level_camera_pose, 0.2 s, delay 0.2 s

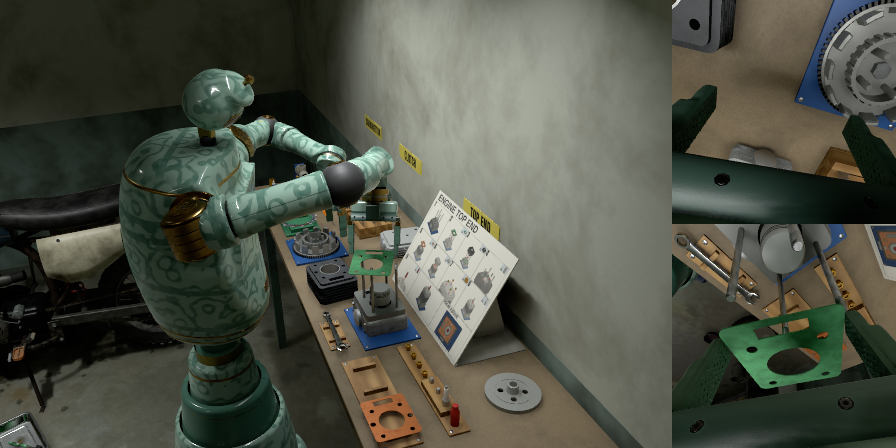R 49 745 1334, -7 93 -37, 99 0 -16, 99. L -50 842 1674, 1 100 -1, -35 1 94, 110. Base. Camera 976, -3 45 89, 100 6 0
R512686583493593463599500484099 L487710669501600499465501594110 B500500500

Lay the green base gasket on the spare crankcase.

R513687598509593463597501525094
